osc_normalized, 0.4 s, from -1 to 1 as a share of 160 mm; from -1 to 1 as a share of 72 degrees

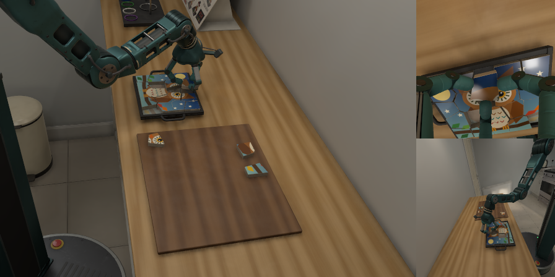R 332 456 48, 0 -1 -100, -27 -96 1, 35, tips 0 -28 137, 24 14 136, -19 11 135. Base. Camera 654 -712 809, -15 76 -63, 96 25 7

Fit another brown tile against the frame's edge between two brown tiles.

[-0.008, 0.015, -0.040, 0.000, 0.000, 0.000, 0.72, 0.000, -0.012, 0.006, 0.013, 0.009, 0.009, -0.031, 0.016, 0.015, 0.000, 0.000, 0.000]
